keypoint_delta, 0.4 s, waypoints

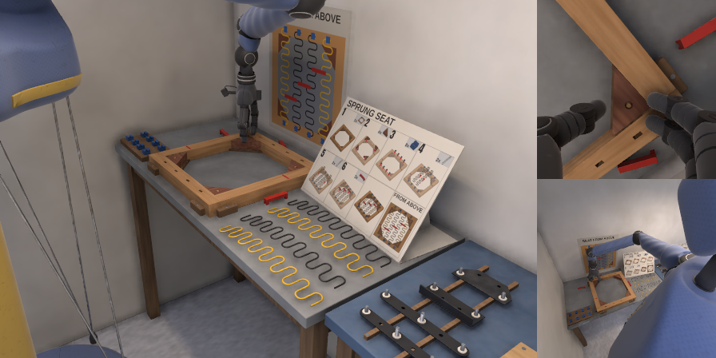R -74 634 1624, -1 100 0, 18 1 98, 49, tips 0 -37 176, 15 35 178, -15 35 177. Base. Camera 696, 0 45 89, 100 0 0

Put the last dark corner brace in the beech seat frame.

R501492501498501493500501505t500500500i500505501m500506501 B500500500
